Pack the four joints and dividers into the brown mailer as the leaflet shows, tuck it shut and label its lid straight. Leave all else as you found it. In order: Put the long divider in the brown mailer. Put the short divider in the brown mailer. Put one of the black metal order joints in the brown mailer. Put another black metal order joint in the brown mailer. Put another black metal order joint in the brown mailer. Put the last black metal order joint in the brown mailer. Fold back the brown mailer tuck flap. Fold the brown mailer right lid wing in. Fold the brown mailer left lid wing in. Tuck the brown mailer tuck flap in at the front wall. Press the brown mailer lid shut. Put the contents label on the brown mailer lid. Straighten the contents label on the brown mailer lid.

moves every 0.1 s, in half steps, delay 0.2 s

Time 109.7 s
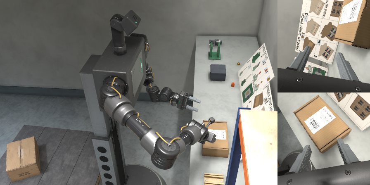C538 R573803535537577552582500442060e510733452 L572806602590517459483598503060e490801689

done
